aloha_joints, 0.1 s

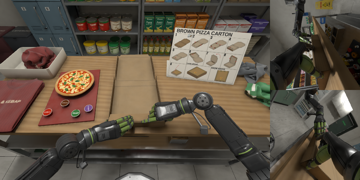R joints 17 36 -25 111 90 -74 -72, 368 -87 53, 15 37 -92, -23 91 34, 73, tips 14 -17 121, 14 100 125, 7 43 75, -10 40 66, -21 39 60. L joints -11 40 -27 129 53 -28 -87, 365 72 46, 82 -25 -52, 17 97 -19, 96, tips 15 14 122, 22 -108 124, 3 -108 125, -12 -107 122, -28 -105 102. Torso joints 431. Base. Head 0 49. Camera 99 0 577, 66 0 -75, 0 -100 0
[-0.187, 0.693, -0.472, 2.260, 0.928, -0.485, -1.513, 1.00, 0.015, 0.014, 0.122, 0.022, -0.108, 0.124, 0.003, -0.108, 0.125, -0.012, -0.107, 0.122, -0.028, -0.105, 0.102, 0.295, 0.633, -0.434, 1.943, 1.568, -1.290, -1.249, 0.76, 0.014, -0.017, 0.121, 0.014, 0.100, 0.125, 0.007, 0.043, 0.075, -0.010, 0.040, 0.066, -0.021, 0.039, 0.060, 0.431, 0.000, 0.000, 0.000, -0.002, 0.850]

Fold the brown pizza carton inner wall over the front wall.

[-0.194, 0.666, -0.467, 2.259, 0.892, -0.506, -1.497, 0.96, 0.014, 0.007, 0.123, 0.020, -0.106, 0.125, 0.005, -0.106, 0.126, -0.012, -0.107, 0.122, -0.028, -0.105, 0.102, 0.292, 0.618, -0.425, 1.933, 1.556, -1.252, -1.106, 0.62, 0.013, -0.007, 0.123, 0.015, 0.105, 0.124, 0.007, 0.043, 0.075, -0.010, 0.040, 0.067, -0.021, 0.039, 0.060, 0.431, 0.000, 0.000, 0.000, 0.001, 0.848]
